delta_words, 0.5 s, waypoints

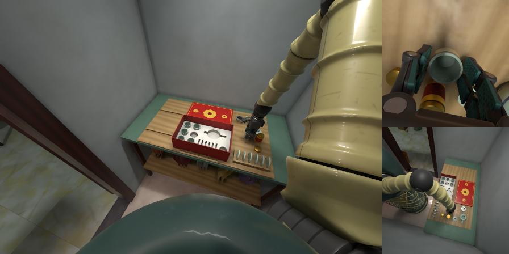R 402 669 569, 0 100 0, 30 0 95, 53. Base. Head -14 47. Camera 732, 0 73 69, 100 0 0

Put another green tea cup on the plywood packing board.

R right 1 up 15 near 1 tipaway 0 open 4 B500500500 E501500
